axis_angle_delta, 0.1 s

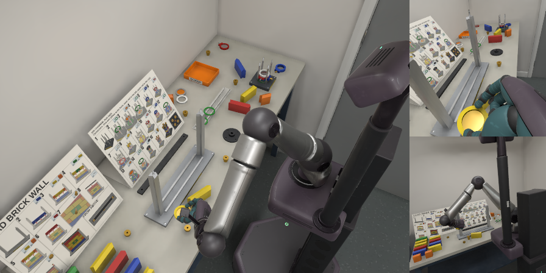R 362 365 181, 70 3 -71, 4 -100 0, 24, tips 15 19 124, 15 71 125, 7 45 62, -10 43 56, -22 42 51. Base. Camera 9 846 1258, 33 -56 -76, -86 -51 0

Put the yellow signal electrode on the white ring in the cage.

position: 0.0 -0.1 0.0; gripper: 0.9; thumb: 0.1 1.3 -0.2; index: 0.2 -1.3 -0.3; middle: 0.0 0.0 0.1; ring: 0.0 0.0 -0.1; little: 0.0 0.0 0.0
base: 0.2 -5.3 0.0
